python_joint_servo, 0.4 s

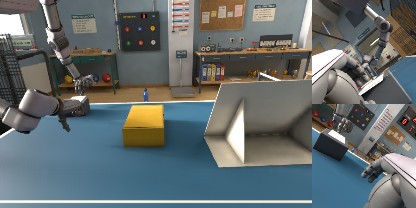R joints -12 -2 80 -122 83 70, 257 -11 80, -6 37 -93, -6 93 37, 80, tips 15 -1 124, 25 94 126, 5 94 125, -11 40 66, -27 38 59. L joints -33 27 38 -50 105 16, 36 313 79, 30 -73 -62, -23 57 -79, 35, tips 15 -22 124, 23 -72 125, 5 -71 125, -11 -40 66, -27 -38 60. Torso joints 598. Base. Camera 800 -589 401, -28 90 -35, 96 28 -4
right.servo_j([-0.218, -0.030, 1.396, -2.138, 1.443, 1.226])
right.gripper.move(0.080)
right.move_thumb(0.015, -0.001, 0.124)
right.move_index(0.025, 0.094, 0.126)
right.move_middle(0.005, 0.094, 0.125)
right.move_ring(-0.011, 0.040, 0.066)
right.move_little(-0.027, 0.038, 0.059)
left.servo_j([-0.572, 0.472, 0.662, -0.876, 1.838, 0.273])
left.gripper.move(0.035)
left.move_thumb(0.015, -0.022, 0.124)
left.move_index(0.023, -0.072, 0.125)
left.move_middle(0.005, -0.071, 0.125)
left.move_ring(-0.011, -0.040, 0.066)
left.move_little(-0.027, -0.038, 0.060)
torso.move(0.598)
base.move(0.000, 0.000, 0.000)

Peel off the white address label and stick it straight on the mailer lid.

right.move_index(0.025, 0.095, 0.125)
right.move_ring(-0.012, 0.040, 0.066)
left.servo_j([-0.595, 0.443, 0.754, -0.877, 1.770, 0.310])
left.gripper.move(0.023)
left.move_thumb(0.015, -0.028, 0.124)
left.move_index(0.023, -0.066, 0.125)
left.move_middle(0.005, -0.063, 0.125)
left.move_ring(-0.011, -0.040, 0.067)
